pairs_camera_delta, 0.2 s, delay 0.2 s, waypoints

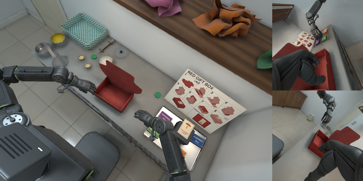R 31 187 814, -15 35 93, -76 -64 12, 81, tips 13 -11 103, 18 86 105, 4 89 105, -10 90 102, -24 88 86. L -294 14 831, 5 42 90, -98 -13 12, 36, tips 13 -15 104, 18 -63 105, 3 -64 106, -10 -64 102, -23 -66 92. Base. Camera 967, 8 -40 -91

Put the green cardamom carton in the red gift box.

R: position x=-2 y=-2 z=+1 rotation rx=-0.2 ry=+0.1 rz=-0.1 thumb thumb_x=+0 thumb_y=+1 thumb_z=+0 index index_x=+0 index_y=+3 index_z=-1 middle middle_x=+0 middle_y=+0 middle_z=+1 ring ring_x=+0 ring_y=+0 ring_z=+0 little little_x=+0 little_y=+0 little_z=+0 | L: position x=-2 y=-1 z=+2 rotation rx=-0.1 ry=+0.1 rz=-0.1 grip=+1 thumb thumb_x=+0 thumb_y=+0 thumb_z=+1 index index_x=+0 index_y=+0 index_z=+0 middle middle_x=+0 middle_y=+0 middle_z=+0 ring ring_x=+0 ring_y=+0 ring_z=+0 little little_x=+0 little_y=-1 little_z=+0 | base forward=-10 left=-22 turn_left=+0.6
